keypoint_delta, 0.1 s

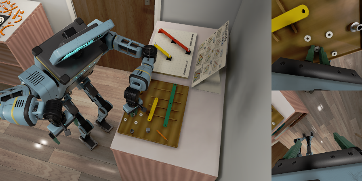R -374 1003 494, 0 100 0, -62 0 -78, 110. L -60 1220 721, 0 100 0, -80 0 -61, 17. Base. Camera 1239, -3 80 59, 100 4 0

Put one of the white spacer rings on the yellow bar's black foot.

L501470503505500503496500496 B500500500
